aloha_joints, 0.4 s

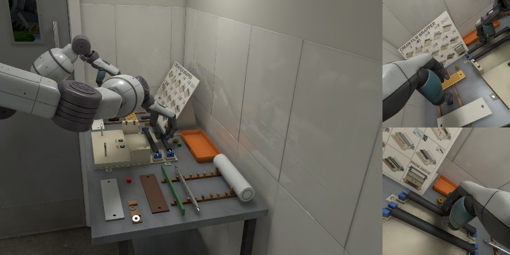R joints 86 4 -88 67 33 -69 74, 823 195 855, 1 -1 -100, 100 1 1, 17, tips 21 37 153, 34 74 154, 9 75 155. L joints 27 33 16 114 35 -92 1, 623 473 971, 0 0 -100, -100 -1 0, 41, tips 21 -28 153, 33 -89 154, 9 -89 154. Torso joints 516. Base. Camera 523 -1140 1476, 28 88 -39, 96 -28 5
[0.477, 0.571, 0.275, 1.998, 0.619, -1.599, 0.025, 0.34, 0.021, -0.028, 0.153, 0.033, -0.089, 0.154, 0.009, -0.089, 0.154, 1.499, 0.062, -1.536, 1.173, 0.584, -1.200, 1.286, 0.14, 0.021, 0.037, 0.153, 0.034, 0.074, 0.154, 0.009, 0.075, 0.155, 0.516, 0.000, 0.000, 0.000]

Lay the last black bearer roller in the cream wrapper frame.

[0.477, 0.571, 0.276, 1.999, 0.619, -1.599, 0.025, 0.34, 0.021, -0.027, 0.153, 0.033, -0.088, 0.154, 0.009, -0.089, 0.154, 1.488, 0.058, -1.538, 1.160, 0.575, -1.188, 1.286, 0.02, 0.023, 0.051, 0.149, 0.033, 0.067, 0.152, 0.008, 0.068, 0.151, 0.516, 0.000, 0.000, 0.000]
